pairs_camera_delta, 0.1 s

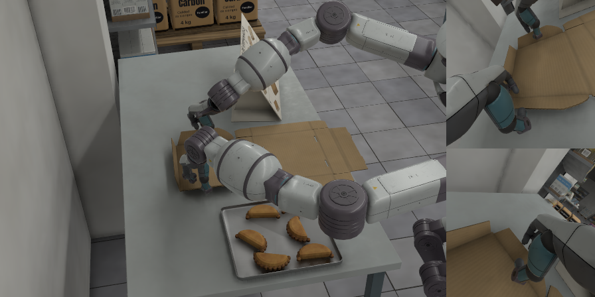R -80 -56 2027, 1 77 64, -56 -52 64, 24, tips 23 23 134, 27 81 127, 9 54 93. L -80 124 1793, 11 85 52, 55 38 -74, 28, tips 26 -27 132, 24 -94 138, 8 -54 93. Base. Camera 1195, -5 -80 -60

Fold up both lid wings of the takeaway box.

R: position x=+1 y=+8 z=+16 rotation rx=-8.9 ry=+3.0 rz=-5.8 grip=-6 thumb thumb_x=+0 thumb_y=+0 thumb_z=+0 index index_x=+2 index_y=-13 index_z=-2 middle middle_x=+0 middle_y=+0 middle_z=+0 | L: position x=+0 y=+12 z=+0 rotation rx=+8.5 ry=-4.2 rz=+4.1 grip=-4 thumb thumb_x=+5 thumb_y=-4 thumb_z=-2 index index_x=+0 index_y=+0 index_z=+0 middle middle_x=+0 middle_y=+0 middle_z=+0 | base forward=+0 left=+0 turn_left=+0.0
